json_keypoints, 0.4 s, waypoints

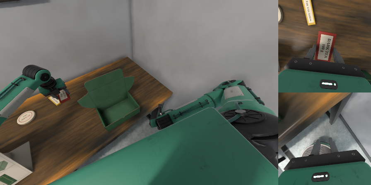R 324 -250 750, 36 -8 -93, -21 -98 0, 31. L 670 263 928, 18 4 -98, 23 -97 1, 55. Base. Head -24 52. Camera 124 -31 1444, 56 -25 -79, -41 -91 0
{"right": {"points": [280.9, -240.7, 861.3, 329.5, -225.6, 749.7, 319.0, -275.0, 749.9]}, "left": {"points": [648.0, 258.9, 1046.3, 678.7, 226.7, 928.6, 661.4, 300.1, 928.2]}, "base": [0.0, 0.0, 0.000], "head": [-0.417, 0.907]}

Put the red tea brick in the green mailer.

{"right": {"points": [281.0, -240.6, 861.6, 329.7, -225.5, 750.1, 319.2, -274.9, 750.2]}, "left": {"points": [557.7, 283.3, 1076.9, 585.6, 255.3, 959.0, 571.5, 319.3, 958.6]}, "head": [-0.415, 0.906]}
